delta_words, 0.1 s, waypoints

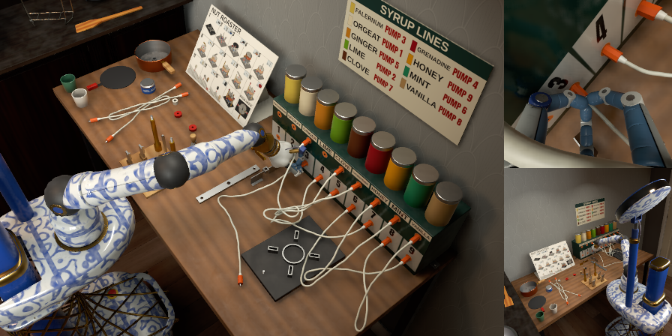R 154 1269 1094, 61 78 16, -54 55 -64, 2, tips 0 -8 130, 9 1 134, -9 2 134. Base. Camera 1324, 0 76 65, 100 0 0

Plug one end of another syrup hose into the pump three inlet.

R near 1 tipaway 0 open 21t500490503i508509498m491509498 B500500500
